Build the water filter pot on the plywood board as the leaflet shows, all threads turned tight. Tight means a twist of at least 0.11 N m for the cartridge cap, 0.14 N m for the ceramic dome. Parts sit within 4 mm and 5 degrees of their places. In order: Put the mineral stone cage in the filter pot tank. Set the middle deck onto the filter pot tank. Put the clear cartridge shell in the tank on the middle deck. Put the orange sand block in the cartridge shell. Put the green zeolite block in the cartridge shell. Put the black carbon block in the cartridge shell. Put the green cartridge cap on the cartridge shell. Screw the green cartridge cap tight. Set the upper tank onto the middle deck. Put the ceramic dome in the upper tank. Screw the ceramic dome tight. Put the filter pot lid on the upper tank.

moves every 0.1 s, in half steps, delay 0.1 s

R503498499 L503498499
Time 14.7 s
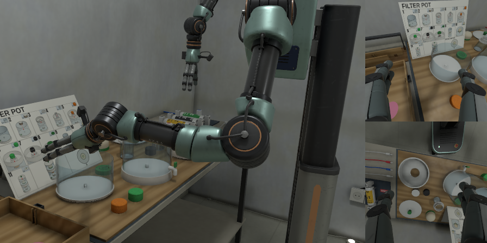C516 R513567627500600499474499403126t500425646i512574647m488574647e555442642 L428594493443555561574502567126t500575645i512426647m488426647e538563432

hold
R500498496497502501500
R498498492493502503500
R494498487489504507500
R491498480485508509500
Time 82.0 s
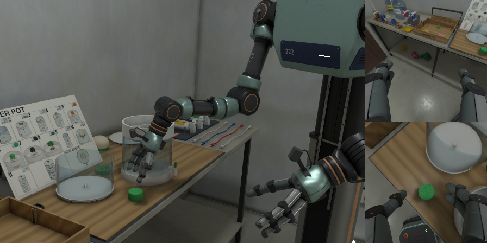C516 R469629531460591485465500594078t500452645i512546647m488547646e560571582 L545594420416555500501502600126t500575645i512426647m488426647e664562459

R502528501500500500500
R501512503
hold
R501498503
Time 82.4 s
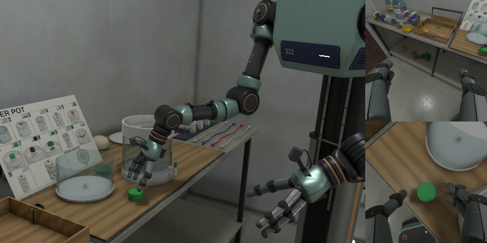C516 R469633531460591485465500594078t500452645i512546647m488547646e559571582 L545594420416555500501502600126t500575645i512426647m488426647e664562459

hold
R501508503t500504500i500495500m500495500
R500524504
R500536504t500504500i500495500m500495500
R501538503t500505500i500495500m500495500
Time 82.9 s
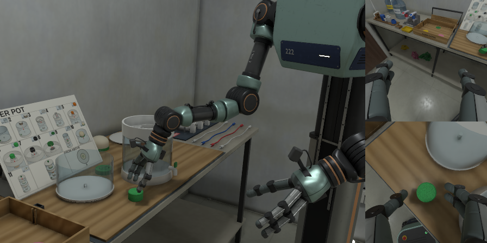C516 R469635531460591485465500594072t500455645i512543647m488544646e559571582 L545594420416555500501502600126t500575645i512426647m488426647e664562459

R502530501i500495500m500495500
R502522501t500505500i500495500m500495500
R501510503t500505500i500495500m500495500
Rt500505500i500495500m500495500
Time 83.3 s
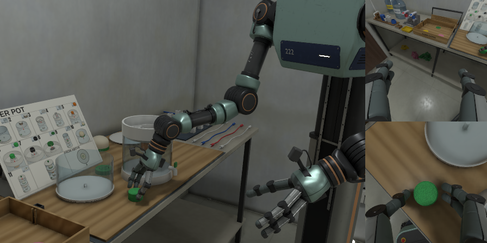C516 R469642531460591485465500594061t500460645i512538647m488539646e558571582 L545594420416555500501502600126t500575645i512426647m488426647e664562459

Rt500505500i500495500m500495500
R502498501t500505500i500495500m500495500
Rt500505500i500495500m500495500
Rt500505500i500495500m500495500
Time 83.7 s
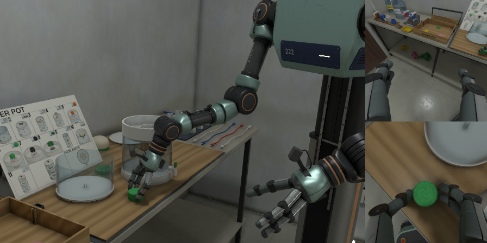C516 R469642531460591485465500594050t500466645i512532647m488533647e558571582 L545594420416555500501502600126t500575645i512426647m488426647e664562459

Rt500505500i500495500m500495500
Rt500504499i500497499m500497499
Rt500512497i500491498m500492498
Rt500520494i500485496m500486496
Rt500522493i500483496m500484496
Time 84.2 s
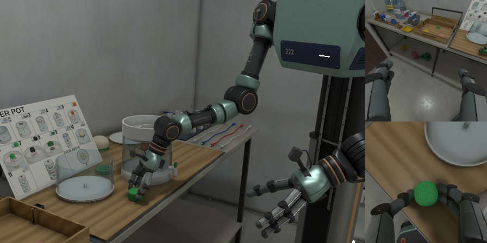C516 R469642531460591485465500594044t500469645i512529647m488530646e558571582 L545594420416555500501502600126t500575645i512426647m488426647e664562459

Rt500522493i500482495m500483496
hold
Rm500483496
Rt500522493
